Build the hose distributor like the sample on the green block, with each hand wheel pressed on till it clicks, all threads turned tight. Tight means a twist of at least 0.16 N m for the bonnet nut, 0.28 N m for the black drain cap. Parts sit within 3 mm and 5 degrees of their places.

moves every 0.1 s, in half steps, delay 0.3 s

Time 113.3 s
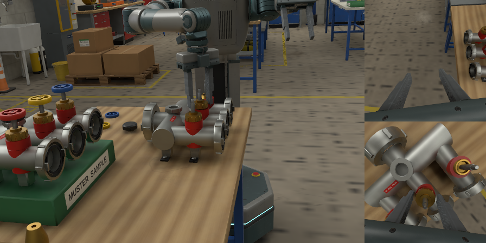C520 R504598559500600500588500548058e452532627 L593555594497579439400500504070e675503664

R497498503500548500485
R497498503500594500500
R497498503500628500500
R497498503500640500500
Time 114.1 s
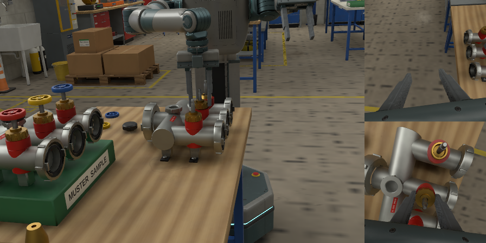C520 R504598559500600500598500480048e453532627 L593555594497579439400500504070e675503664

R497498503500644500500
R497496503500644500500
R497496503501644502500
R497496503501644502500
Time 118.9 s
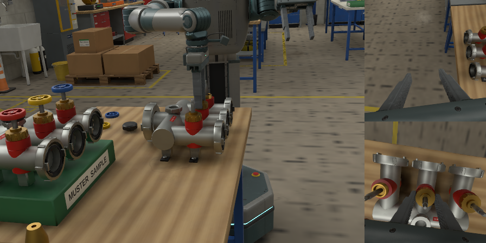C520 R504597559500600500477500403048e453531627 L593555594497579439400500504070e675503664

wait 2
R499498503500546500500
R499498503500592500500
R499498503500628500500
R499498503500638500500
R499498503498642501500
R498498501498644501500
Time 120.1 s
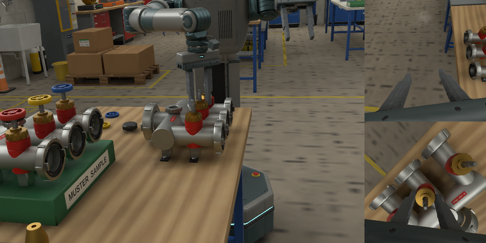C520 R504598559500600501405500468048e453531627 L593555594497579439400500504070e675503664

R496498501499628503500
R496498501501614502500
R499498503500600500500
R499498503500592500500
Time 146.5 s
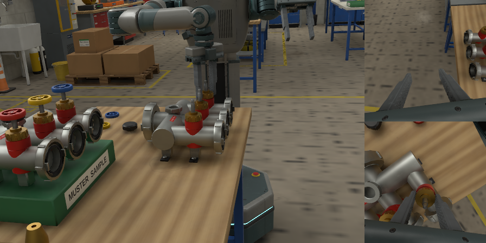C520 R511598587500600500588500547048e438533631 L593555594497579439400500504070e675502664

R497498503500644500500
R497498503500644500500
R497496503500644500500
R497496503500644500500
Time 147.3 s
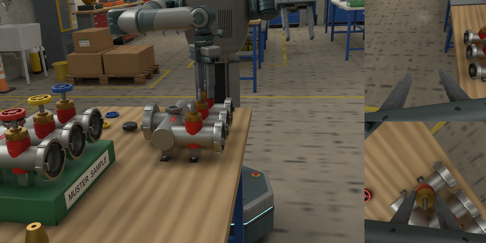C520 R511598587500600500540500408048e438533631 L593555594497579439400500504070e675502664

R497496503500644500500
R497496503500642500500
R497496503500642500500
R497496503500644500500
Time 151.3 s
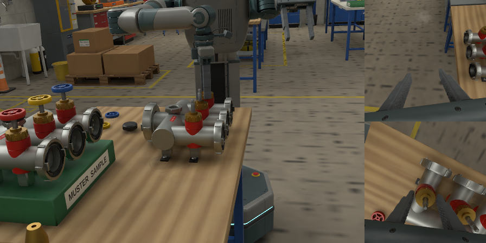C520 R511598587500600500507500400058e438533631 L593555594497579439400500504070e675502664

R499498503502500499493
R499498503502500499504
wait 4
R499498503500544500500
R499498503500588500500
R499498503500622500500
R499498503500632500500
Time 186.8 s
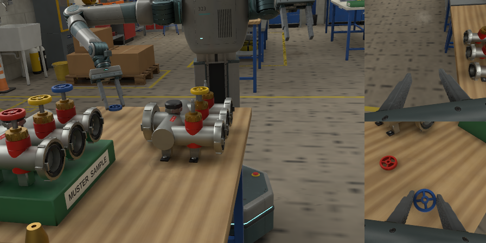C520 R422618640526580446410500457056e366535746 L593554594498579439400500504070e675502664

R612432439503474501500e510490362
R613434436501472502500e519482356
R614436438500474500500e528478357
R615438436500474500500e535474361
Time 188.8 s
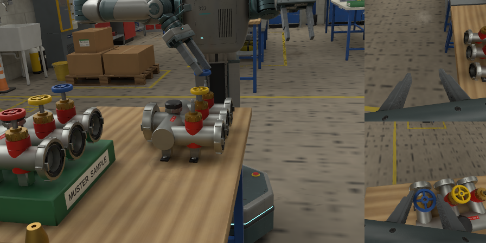C520 R511577587553580472452500412056e403522651 L593555594497579439400500504070e675502664

hold
hold
hold
hold
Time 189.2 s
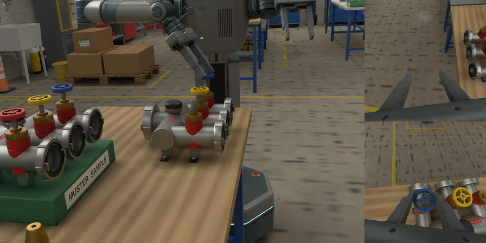C520 R513579586553580471452500412056e405524650 L593554594497579439400500504070e675502664

R497498503
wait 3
R497506503500498500500
R496514501
R496520501
R496520501
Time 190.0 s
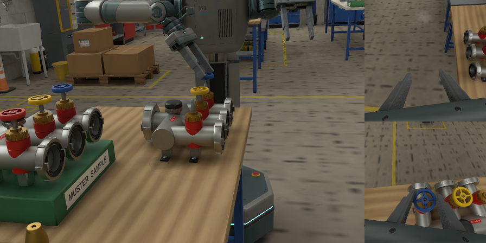C520 R513579586553580471452500412056e405524650 L593554594497579439400500504070e675502664

R499518503
R499516503
R499510503
hold
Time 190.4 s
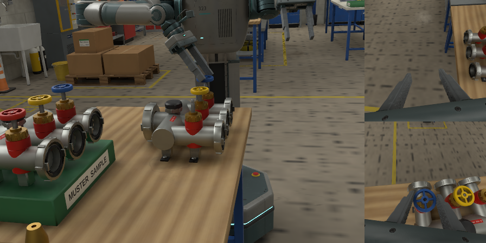C520 R512582586553580472453500412056e404525650 L593555594497579439400500504070e675502664

hold
R498510501
R500518500
R502526499
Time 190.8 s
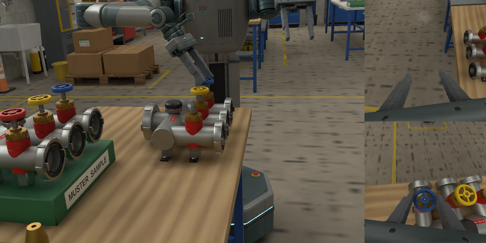C520 R512584586553580472453500412056e404527650 L593554594497579439400500504070e675502664

R502532499
R500532500
R500532500
hold
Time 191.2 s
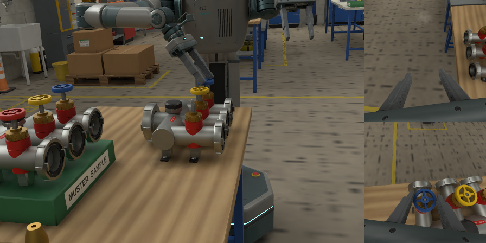C520 R513584586554579471453500412056e404527650 L593554595497579439400500504070e675502664

hold
hold
R498520501
R496508501
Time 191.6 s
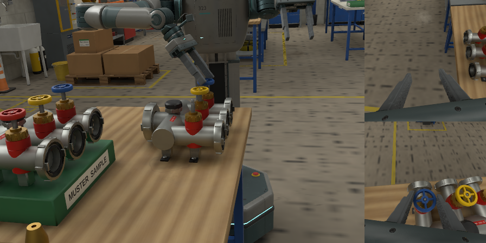C520 R513584586554579471453499412056e404528650 L593554595497579439400500504070e675502664

R494498502
R494490502
R495488504
hold
hold
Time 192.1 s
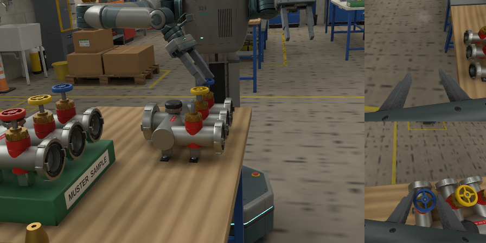C520 R513584586554579471453500412056e404528650 L593555594497579439400500504070e675502664

hold
hold
hold
R494502502
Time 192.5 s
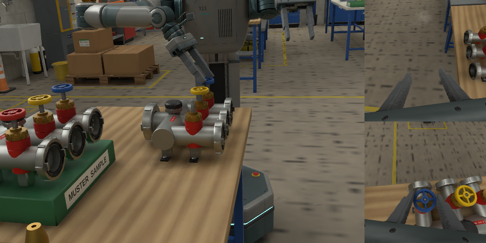C520 R513583586554579472453500412056e404527650 L593554594497579439400500504070e675502664

R494506502e505498496
Re505498496
R495504504501500502518
hold
hold
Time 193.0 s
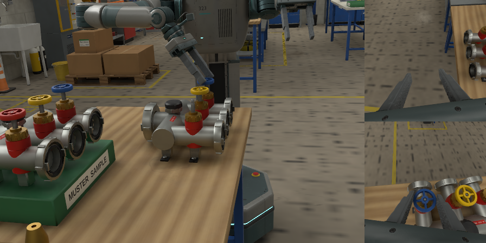C520 R513584586554579472453500412056e404527650 L593554594497579439400500504070e675502664

hold
hold
hold
hold
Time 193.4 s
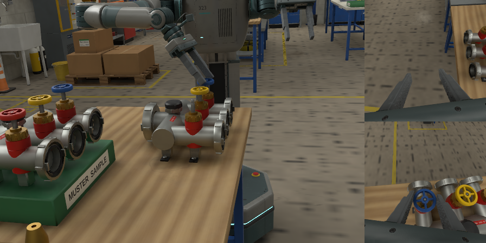C520 R513584586554579472453500412056e404527650 L593555594497579439400500504070e675502664

hold
hold
hold
R501480502 L483506506500500500512
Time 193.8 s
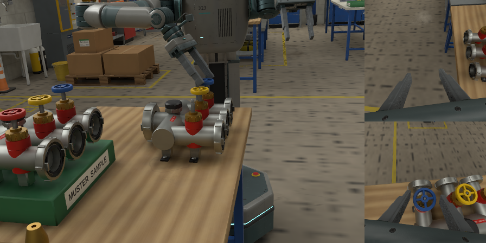C520 R512584586553580472453500412074e404527650 L593554594497579439400500504070e675502664

R497464503 L462516512500502500500
R481450507500502500500 L430532520502506499500
R459450515503506501500 L405544527504512499500
R424452526503514503500 L384554533506520498500
R397454534507524506500e442466562 L373558537507526497500e417496420
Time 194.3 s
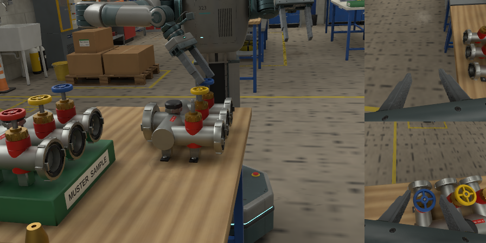C520 R512582586553580472453500412074e404526650 L591556595497579439400500504070e674501662

R376458540509538507500e434462576 L367560539508534499500e416502425
R367462543510548509500e438462579 L366558542510540498500
R362468543511556511500e440468580 L366558542509544501500
R362472543511558511500e445474580 L367560539507546502500
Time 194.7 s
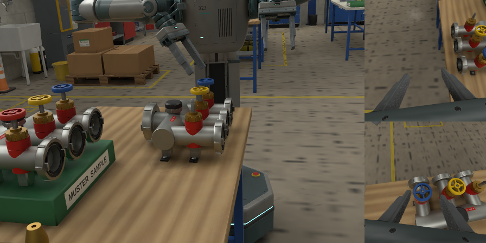C520 R502574589550581470447501415074e397521657 L574564599493581441401501513082e662500650

R362472541508560510500e447480582 L367560539505546502500
R362472541503562507500e449488585 L367560539505546502500
R360472544500562506500e451494587 L365558540503546503500
R360472544498562505500e454502588 L366558542502546506500
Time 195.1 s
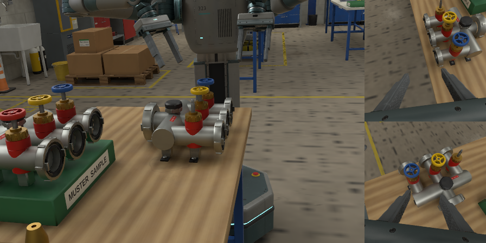C520 R482569595538585463428502431074e387515671 L554573605482583448406501533082e648502639

R360472544495562504500e456508589 L368558541500546506500
R360472544491562504500e461514589 L370558540498546507500
R363472545488562502500 L369558538495544508500
R363470545485560501500 L369558538493544511500
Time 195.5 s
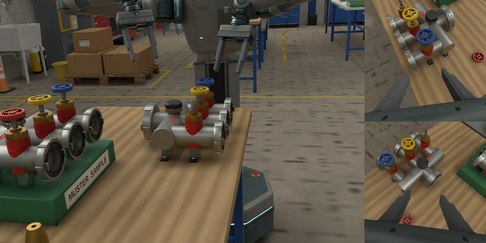C520 R456564603518586453406500465074e378514686 L529584611467585458420498559082e633508629

R367470543485554499500 L370558540493544511500
R372472541487546499500 L372558539492544512500
R388474538489534500500 L374560539490542512500
R406478533494522500500 L374562539490540514500
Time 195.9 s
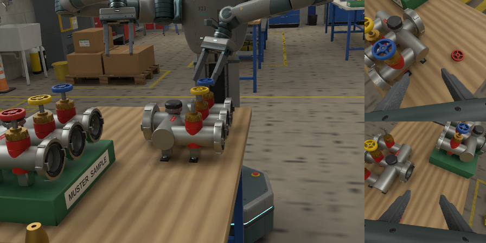C520 R432560610499583445400498500074e371517703 L506594618454582467438497578082e618517622

R433482525496512500500 L377564535490534512500
R454486519 L384564533492528512500
R474490512 L400562529493520509500
L419556524496512506500
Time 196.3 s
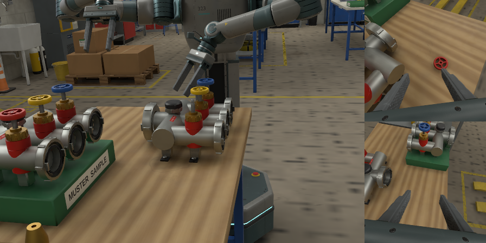C520 R412556616487579441402500522074e367523717 L485605624442578476459497591082e602529618

L444546517497506503500
L467536510
L485522506
hold
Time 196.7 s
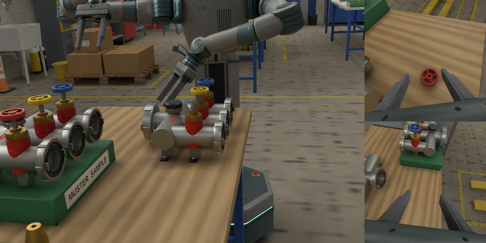C520 R406554618486579440403501524074e366525722 L466616629435574482472499596082e588540618

hold
hold
hold
hold
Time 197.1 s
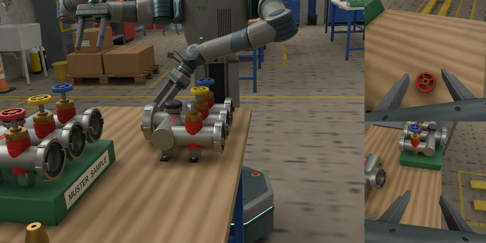C520 R406554618486579440403500524074e366525722 L462621630435573482473500596082e583545618

R503498503
R505498502 L506498500
R507498502
hold
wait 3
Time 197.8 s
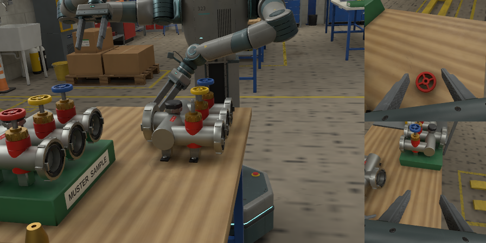C520 R406554618486579440403500524074e366525722 L462621630435573482473500596082e584545618

L502510499500502500500e501514502
L501524497500504500500
L501532497
L500530500
L501522502
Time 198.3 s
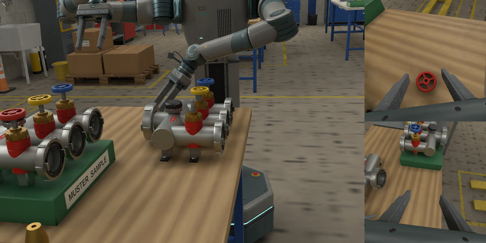C520 R407554618486579440403500524074e366525722 L462621630435573482473500596082e584545618

L501516504
hold
L503504501
L503500501
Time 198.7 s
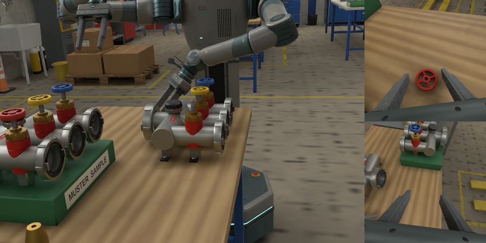C520 R407554618486579440403500524074e366525722 L462626629434573483475500597082e584549619

L503498501498500501460
L503498501498500501460
L501498502500500500460
L501498502500500500460
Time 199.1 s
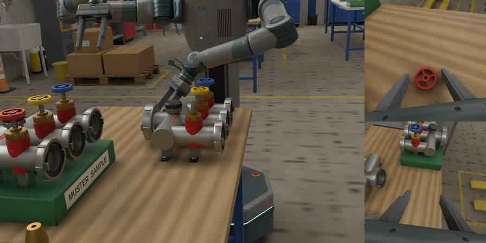C520 R407554618486579440403500524074e366525722 L462628629434573483475500597082e584551619

L501498502500500500490
L503498501500500500490
L503498501500500500490
hold
hold
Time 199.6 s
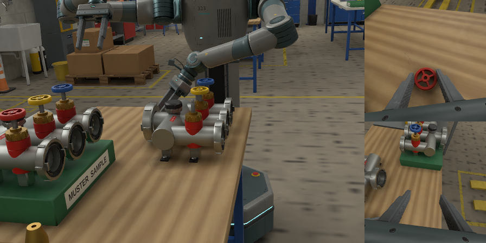C520 R407554618486579440403500524074e366525722 L462628629434573483475500597056e584551619

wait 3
L503480501
L504460499
L507430485500498500500
L515412465502494499500
L523402440501488497500
L530402420503482497500
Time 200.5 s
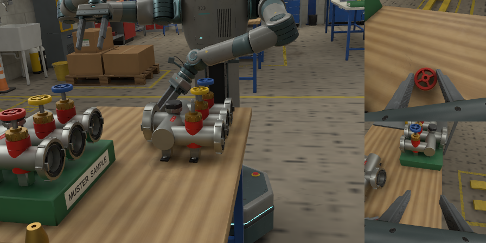C520 R407554618486579440403500524074e366525722 L462624629434573483475500597056e584549619

L535406406502476495500e523412500
L538412396502472495500e527416503
L540418391502468495500e521428505
L543422386500466496500
